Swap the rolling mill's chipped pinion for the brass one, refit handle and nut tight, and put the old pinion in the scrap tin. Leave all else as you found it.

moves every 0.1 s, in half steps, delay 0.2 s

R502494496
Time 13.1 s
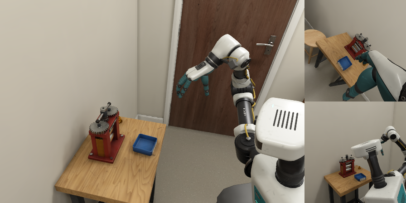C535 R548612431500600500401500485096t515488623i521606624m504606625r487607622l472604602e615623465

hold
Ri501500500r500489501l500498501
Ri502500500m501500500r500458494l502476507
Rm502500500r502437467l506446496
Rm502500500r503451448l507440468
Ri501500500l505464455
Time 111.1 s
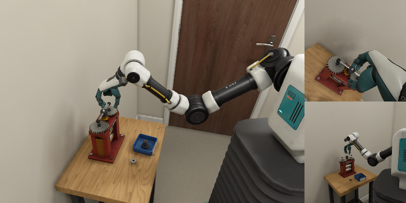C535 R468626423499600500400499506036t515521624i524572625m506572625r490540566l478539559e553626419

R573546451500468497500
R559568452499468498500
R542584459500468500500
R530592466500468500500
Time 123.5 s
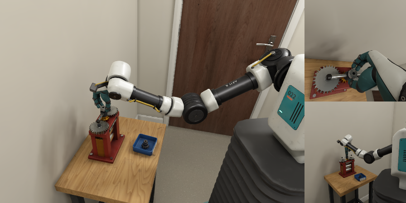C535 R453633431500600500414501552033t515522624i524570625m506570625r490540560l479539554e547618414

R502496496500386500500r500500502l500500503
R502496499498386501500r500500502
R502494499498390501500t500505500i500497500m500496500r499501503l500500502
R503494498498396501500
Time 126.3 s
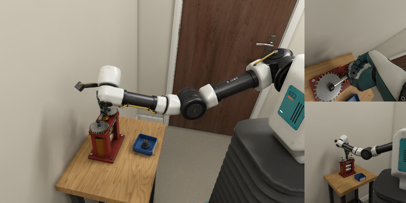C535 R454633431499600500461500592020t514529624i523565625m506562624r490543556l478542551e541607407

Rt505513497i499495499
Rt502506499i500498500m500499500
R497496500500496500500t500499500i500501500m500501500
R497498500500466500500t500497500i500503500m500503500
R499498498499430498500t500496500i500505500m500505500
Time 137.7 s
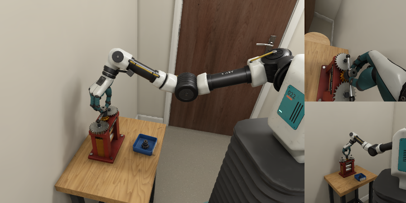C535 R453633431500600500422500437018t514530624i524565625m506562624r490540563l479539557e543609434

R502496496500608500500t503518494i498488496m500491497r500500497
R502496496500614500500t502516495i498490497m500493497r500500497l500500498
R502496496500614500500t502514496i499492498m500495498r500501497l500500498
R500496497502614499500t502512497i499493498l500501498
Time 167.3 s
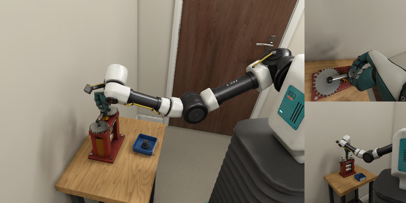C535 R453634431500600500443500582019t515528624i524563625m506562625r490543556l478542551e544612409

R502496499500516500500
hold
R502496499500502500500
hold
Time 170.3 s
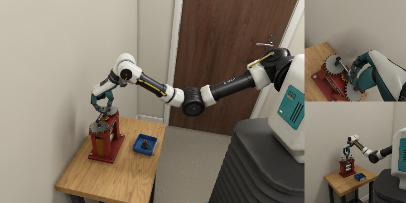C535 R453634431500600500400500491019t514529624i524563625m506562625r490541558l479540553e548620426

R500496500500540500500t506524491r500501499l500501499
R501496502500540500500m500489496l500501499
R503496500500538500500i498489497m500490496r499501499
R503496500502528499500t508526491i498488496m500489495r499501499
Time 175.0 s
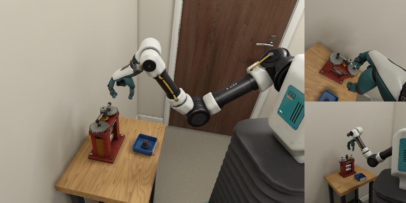C535 R475613426500600500402500521050t515514624i524579625m507579625r490540566l479539560e551624417

hold
hold
hold
hold
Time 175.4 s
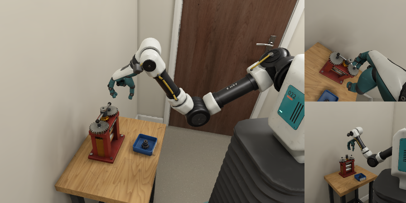C535 R475613426500600499402500521050t515514624i524579625m507579625r490540566l479539560e551624417

hold
hold
hold
hold
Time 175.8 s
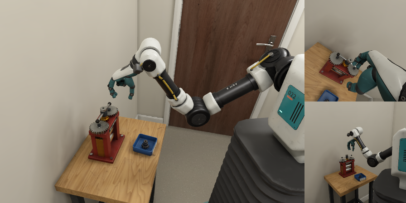C535 R475613426500600499402500521050t515514624i524579625m507579625r490540566l479539560e551624417

done
